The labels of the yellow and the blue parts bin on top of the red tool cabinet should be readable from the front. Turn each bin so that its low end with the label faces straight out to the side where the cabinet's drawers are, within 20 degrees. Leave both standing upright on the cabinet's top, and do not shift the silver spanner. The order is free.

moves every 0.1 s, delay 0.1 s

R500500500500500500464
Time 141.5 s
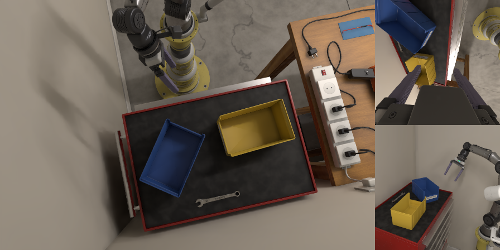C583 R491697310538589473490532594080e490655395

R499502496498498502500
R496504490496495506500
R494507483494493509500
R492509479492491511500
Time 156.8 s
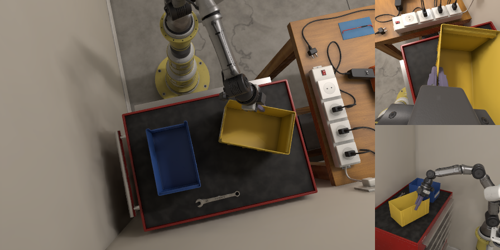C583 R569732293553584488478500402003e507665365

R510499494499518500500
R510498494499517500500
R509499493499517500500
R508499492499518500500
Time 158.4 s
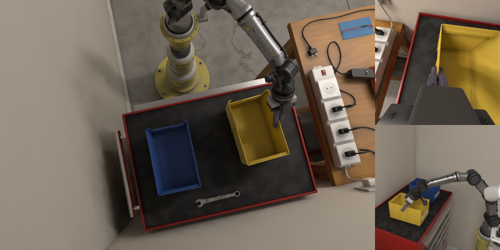C583 R581735277514584447403500475003e524670363

R500506500
hold
R500501501500500499500
hold
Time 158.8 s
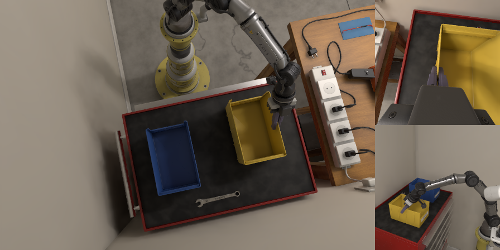C583 R581738276511584447402498478003e526671362

R500502500501501498540
R500501500501501498540
R500498502500500499540
R499489506500500500540
R497481512500500500540
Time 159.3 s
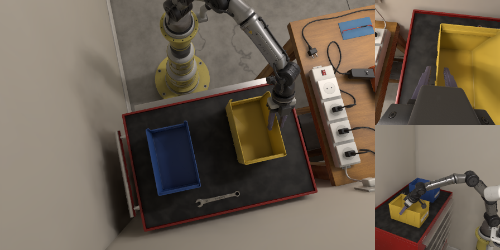C583 R581738277511584447402500479037e525671362

R494471519500500500528
R490464525
R484464528
R477468529
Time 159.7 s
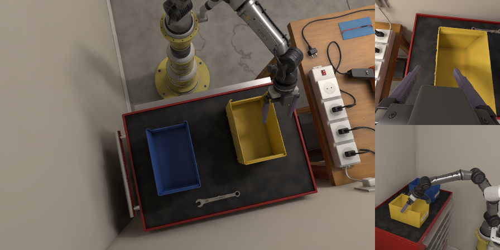C583 R578726284511584447402500479080e520666369

R473470529
R472472529
R471473529
R472475527
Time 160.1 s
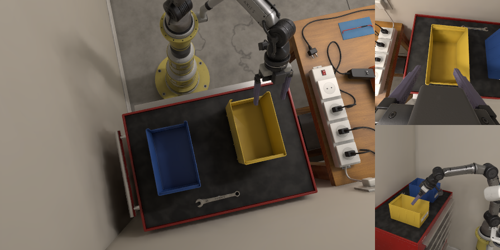C583 R567713297511584447402500479080e508659382

R477481521
R484487515
R492494508
hold
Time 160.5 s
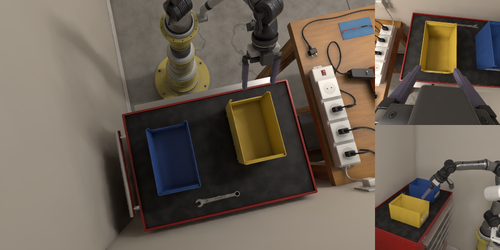C583 R557704307511584447402500479080e498656392

R500500500
hold
hold
hold
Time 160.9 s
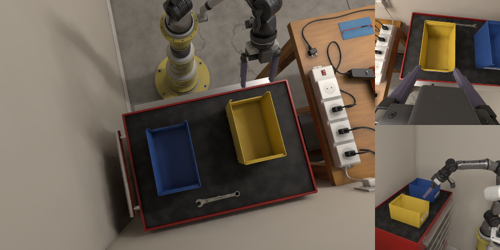C583 R556703308511584447402500479080e498656392

hold
hold
hold
hold
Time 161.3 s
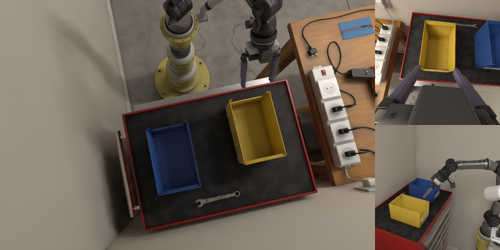C583 R556703308511584447402500479080e498656392

hold
hold
hold
hold
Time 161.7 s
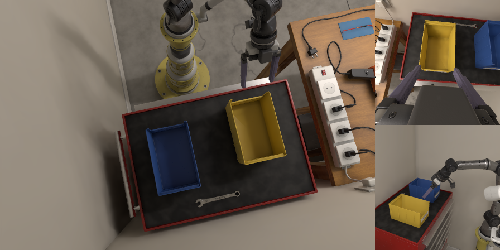C583 R556703308511584447402500479080e498656392

done
